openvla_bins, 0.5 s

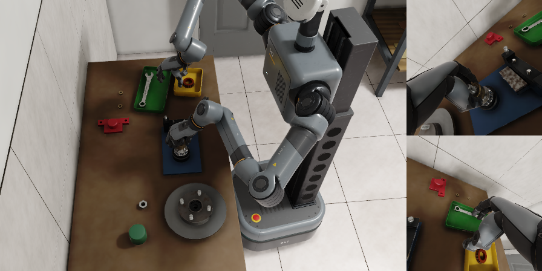R -132 -221 1746, 0 60 80, -91 -33 25, 64, tips 17 6 124, 27 87 124, 6 87 124, -13 41 67. L -87 26 1644, 0 60 80, 100 -7 5, 32, tips 16 -23 123, 26 -71 124, 6 -70 124, -14 -43 56. Base. Camera 1426, 1 -60 -80

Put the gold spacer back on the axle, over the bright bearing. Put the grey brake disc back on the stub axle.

128 128 128 128 128 128 171 128 128 128 128 128 128 128 128 128 128 128 128 128 134 136 128 128 128 44 130 128 128 128 128 128 128 128 128 128 128 128 128 128 128
